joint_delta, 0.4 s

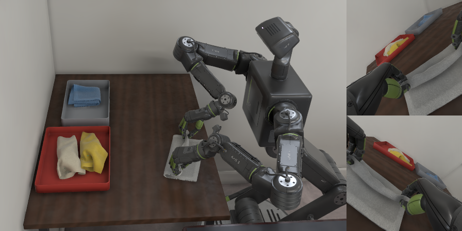R joints 104 9 -111 138 -134 102 -40, 354 -7 838, 26 7 -96, 96 -12 25, 0, tips 16 44 122, 21 60 126, 4 57 126, -13 52 122, -27 54 110. L joints 76 74 -82 136 51 -53 56, 412 190 838, 11 -16 -98, -93 33 -16, 0, tips 20 -43 123, 21 -59 127, 4 -53 125, -13 -49 122, -28 -51 109. Torso joints 287. Base. Camera 647 1441 1935, -13 -82 -56, -99 12 6

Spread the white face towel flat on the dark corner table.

R502508509495516486486521t498482502i500505499m499508500r500513500l500512500 L505496501496516491493520t494515502i500494498m500487501r500485500l499487500 B500500500
